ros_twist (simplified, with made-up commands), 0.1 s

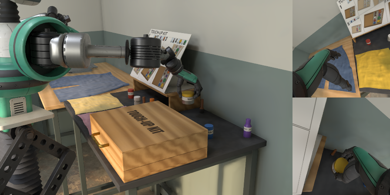R 629 -328 109, 9 9 -99, 75 -66 1, 49, tips 15 15 124, 21 78 126, 4 79 126, -12 72 122, -28 74 110. L 479 287 283, 0 0 -100, -100 1 0, 96, tips 15 12 123, 21 -106 124, 4 -106 125, -13 -107 122, -28 -104 102. Base. Camera -412 -1020 509, 70 64 -31, 66 -75 -3

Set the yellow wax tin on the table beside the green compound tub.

right_twist: {linear: {x: -0.064, y: 0.043, z: 0.115}, angular: {x: 0.03, y: 0.01, z: 0.08}}
right_gripper: {position: 0.034}
right_thumb: {thumb_x: 0.000, thumb_y: 0.000, thumb_z: 0.000}
right_index: {index_x: 0.000, index_y: 0.000, index_z: 0.000}
right_middle: {middle_x: 0.000, middle_y: 0.000, middle_z: 0.000}
right_ring: {ring_x: 0.000, ring_y: 0.000, ring_z: 0.000}
right_little: {little_x: 0.000, little_y: 0.000, little_z: 0.000}
left_twist: {linear: {x: 0.000, y: 0.000, z: 0.000}, angular: {x: 0.00, y: 0.00, z: 0.00}}
left_gripper: {position: 0.096}
left_thumb: {thumb_x: 0.000, thumb_y: 0.000, thumb_z: 0.000}
left_index: {index_x: 0.000, index_y: 0.000, index_z: 0.000}
left_middle: {middle_x: 0.000, middle_y: 0.000, middle_z: 0.000}
left_ring: {ring_x: 0.000, ring_y: 0.000, ring_z: 0.000}
left_little: {little_x: 0.000, little_y: 0.000, little_z: 0.000}
cmd_vel: {linear: {x: 0.000, y: 0.000}, angular: {z: 0.00}}
